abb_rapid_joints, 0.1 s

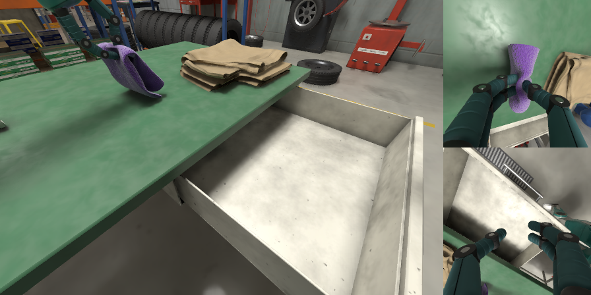R joints 45 80 -26 127 -92 94 55, 370 -300 970, 10 6 -99, -100 1 -10, 36, tips 0 -27 145, 12 26 147, -12 26 147. L joints 94 60 -92 71 -69 56 -13, 619 247 937, 23 -26 -94, 74 -58 34, 4, tips 0 15 146, 12 -6 147, -12 -5 147. Torso joints 479. Base. Head 0 43. Camera 191 0 1039, 73 0 -68, 0 -100 0
T_ROB_R: MoveAbsJ [45.4,79.8,-26.0,126.7,-92.3,94.0,55.2], vmax, fine, tool0;
T_ROB_R: g_MoveTo 36.0;
T_ROB_R: Set_thumb [0.0,-26.9,145.2];
T_ROB_R: Set_index [11.5,26.2,146.6];
T_ROB_R: Set_middle [-11.5,26.1,146.8];
T_ROB_L: MoveAbsJ [94.0,60.1,-92.0,71.4,-68.8,56.4,-13.1], vmax, fine, tool0;
T_ROB_L: g_MoveTo 3.8;
T_ROB_L: Set_thumb [0.0,15.3,146.3];
T_ROB_L: Set_index [11.5,-5.8,147.0];
T_ROB_L: Set_middle [-11.5,-5.4,146.6];
Set_torso [479.2];
Set_base [0.0,0.0,0.0];
Set_head [0.0,42.9];

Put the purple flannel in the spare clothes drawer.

T_ROB_R: g_MoveTo 36.3;
T_ROB_R: Set_thumb [0.0,-27.0,145.2];
T_ROB_R: Set_index [11.5,26.7,146.2];
T_ROB_R: Set_middle [-11.5,26.8,146.7];
T_ROB_L: MoveAbsJ [96.3,60.2,-91.8,73.3,-69.2,58.0,-10.3], vmax, fine, tool0;
T_ROB_L: g_MoveTo 0.0;
T_ROB_L: Set_thumb [0.0,-11.5,132.8];
T_ROB_L: Set_index [11.5,14.4,136.7];
T_ROB_L: Set_middle [-11.5,13.4,136.7];
